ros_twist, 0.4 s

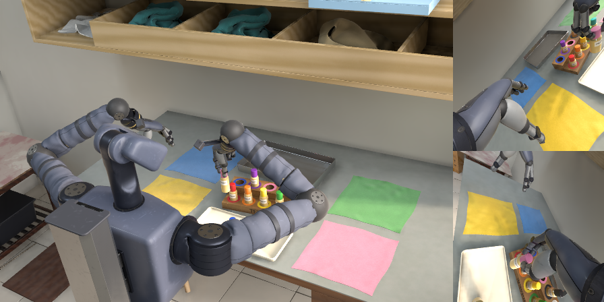R 470 -7 200, 0 0 -100, 64 77 0, 14, tips 16 32 124, 23 59 125, 6 62 125, -10 43 56, -22 42 51. L 470 260 222, 0 0 -100, -94 34 0, 96, tips 15 12 123, 21 -106 124, 4 -106 125, -13 -107 122, -28 -104 102. Base. Camera -686 -818 1128, 71 48 -52, 51 -85 -10

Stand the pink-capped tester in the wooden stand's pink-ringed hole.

right_twist: {linear: {x: 0.176, y: -0.094, z: -0.006}, angular: {x: 0.00, y: 0.00, z: 0.00}}
right_gripper: {position: 0.000}
right_thumb: {thumb_x: 0.000, thumb_y: 0.000, thumb_z: 0.000}
right_index: {index_x: 0.000, index_y: 0.000, index_z: 0.000}
right_middle: {middle_x: 0.000, middle_y: 0.000, middle_z: 0.000}
right_ring: {ring_x: 0.000, ring_y: 0.000, ring_z: 0.000}
right_little: {little_x: 0.000, little_y: 0.000, little_z: 0.000}
left_twist: {linear: {x: 0.000, y: 0.000, z: 0.000}, angular: {x: 0.00, y: 0.00, z: 0.00}}
left_gripper: {position: 0.096}
left_thumb: {thumb_x: 0.000, thumb_y: 0.000, thumb_z: 0.000}
left_index: {index_x: 0.000, index_y: 0.000, index_z: 0.000}
left_middle: {middle_x: 0.000, middle_y: 0.000, middle_z: 0.000}
left_ring: {ring_x: 0.000, ring_y: 0.000, ring_z: 0.000}
left_little: {little_x: 0.000, little_y: 0.000, little_z: 0.000}
cmd_vel: {linear: {x: 0.000, y: 0.000}, angular: {z: 0.000}}
